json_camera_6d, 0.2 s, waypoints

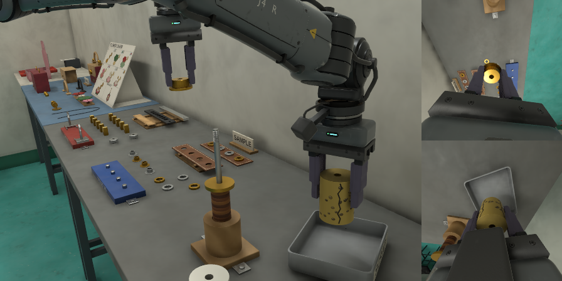R 203 84 634, 7 94 33, 78 15 -61, 53. L -61 -124 790, 7 94 33, -98 13 -15, 34. Base. Camera 417, -7 -94 -33
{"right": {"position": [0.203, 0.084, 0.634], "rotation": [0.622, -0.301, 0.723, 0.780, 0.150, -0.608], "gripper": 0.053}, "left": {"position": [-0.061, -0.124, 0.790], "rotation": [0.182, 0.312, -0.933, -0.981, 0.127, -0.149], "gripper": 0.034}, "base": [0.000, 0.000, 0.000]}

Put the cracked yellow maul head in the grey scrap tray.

{"right": {"position": [0.204, 0.091, 0.635], "rotation": [0.622, -0.303, 0.722, 0.780, 0.150, -0.608], "gripper": 0.042}, "left": {"position": [-0.061, -0.125, 0.789], "rotation": [0.182, 0.312, -0.933, -0.981, 0.127, -0.149], "gripper": 0.024}, "base": [0.000, 0.000, 0.000]}
